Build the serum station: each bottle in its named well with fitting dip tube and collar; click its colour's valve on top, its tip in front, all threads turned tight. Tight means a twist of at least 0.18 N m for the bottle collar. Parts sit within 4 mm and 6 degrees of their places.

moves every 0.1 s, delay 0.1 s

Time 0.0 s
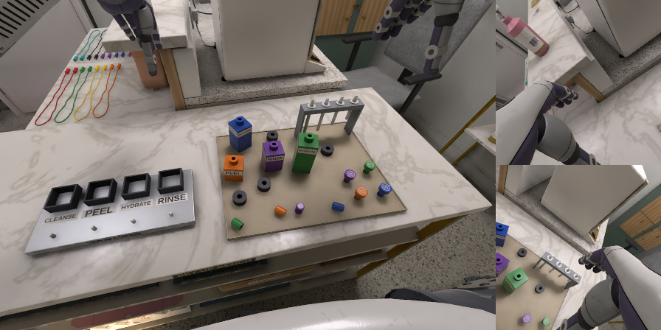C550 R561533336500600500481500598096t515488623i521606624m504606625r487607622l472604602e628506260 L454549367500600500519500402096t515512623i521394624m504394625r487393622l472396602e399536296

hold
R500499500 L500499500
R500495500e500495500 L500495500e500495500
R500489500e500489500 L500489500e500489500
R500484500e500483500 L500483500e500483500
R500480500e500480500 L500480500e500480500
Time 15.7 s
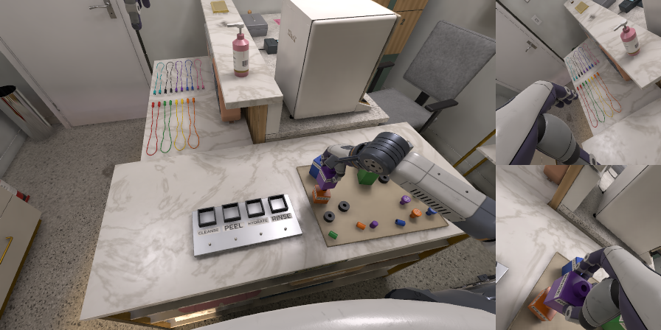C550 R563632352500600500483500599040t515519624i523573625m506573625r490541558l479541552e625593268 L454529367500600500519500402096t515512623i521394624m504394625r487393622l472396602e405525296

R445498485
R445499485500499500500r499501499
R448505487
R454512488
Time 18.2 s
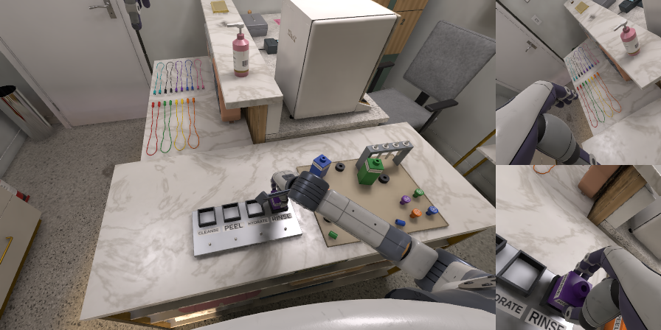C550 R528649342501600502481498598043t515516624i524575625m506575625r490542556l478542551e601616272 L454529367500600500519500402096t515512623i521394624m504394625r487393622l472396602e405525296

R500485500t500491500i500511500m500511500r500500503l500498504
R503472502500499500500t500493500i500508500m500508500r500499504l500499503
R514470513500496500500t500496500r500499507l501498506e515482515
R528476524499492500500l501499504e527472514
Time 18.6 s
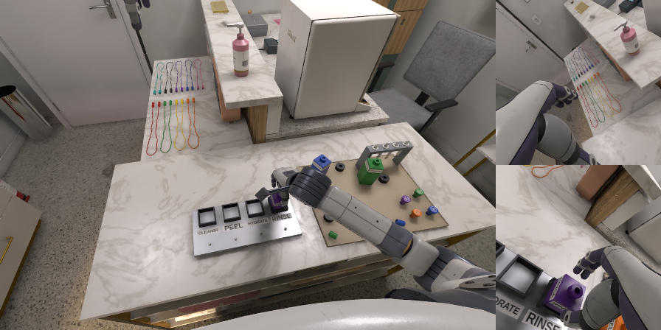C550 R528643342501600503481498598059t515509624i524584626m506584625r490541559l478540554e602615274 L454529367500600500519500402096t515512623i521394624m504394625r487393622l472396602e405525296

R538484533499489500500r500500504l500500503
R542490535499488500500r500500502l500500502
R543493536500488500500r500500502l500500502
R542493537500488501500
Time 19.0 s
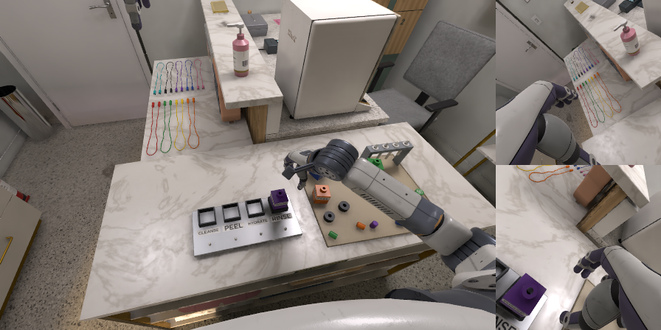C550 R544636355501600501465499594061t515509624i524585625m506585625r490540565l478539558e616600279 L454529367500600500519500402096t515512623i521394624m504394625r487393622l472396602e405525296

R542493536499488501500
R542494537499488501500
R541499535500489500500
R536506531500490500500
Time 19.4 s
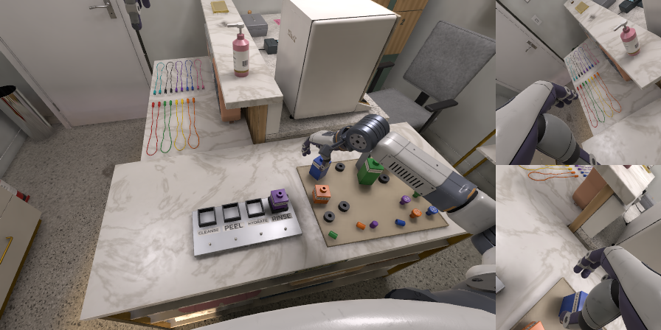C550 R561633370500600500450500586061t515509624i524585625m506585625r490540566l478539559e621591283 L454529367500600500519500402096t515512623i521394624m504394625r487393622l472396602e405525296

R523516520500493500500
R510522509
R501517501
hold
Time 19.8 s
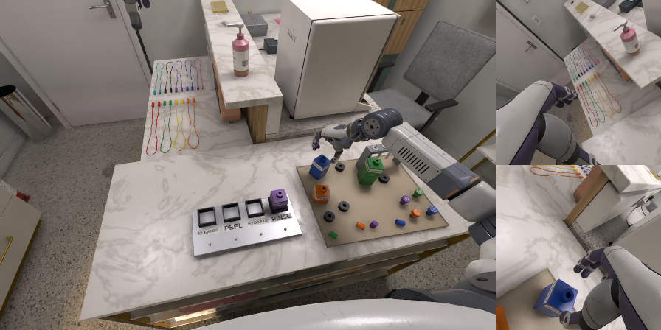C550 R570639377500600500443500582061t515509624i524585625m506585625r490540566l478539559e619592284 L454529367500600500519500402096t515512623i521394624m504394625r487393622l472396602e405525296

hold
R500500499
R501502499
R500509499
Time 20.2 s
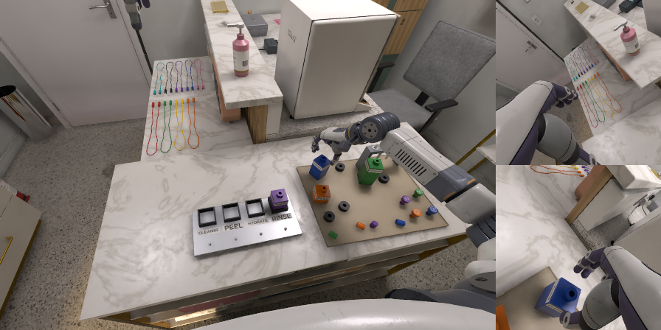C550 R569640377500600501443499582061t515509624i524585625m506585625r490540566l478539559e619592284 L454529367500600500519500402096t515512623i521394624m504394625r487393622l472396602e405525296

R500516499t500505500i500495500m500495500
R500519499499500499500
R500517500t500505500i500495500m500495500
R500511500500500500500t500504500i500495500m500495500
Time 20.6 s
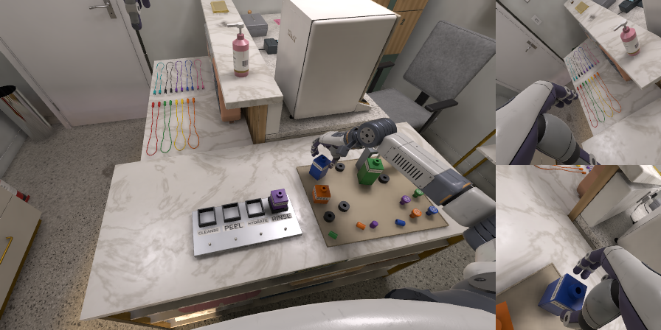C550 R570645377500600500443500582054t515512624i524581625m506581625r490540566l478539559e618594284 L454529367500600500519500402096t515512623i521394624m504394625r487393622l472396602e405525296

Rt500504500i500495500m500495500
Rt500504500i500495500m500495500
R500500500t500504500i500495500m500495500
Rt500499500i500495500m500498500
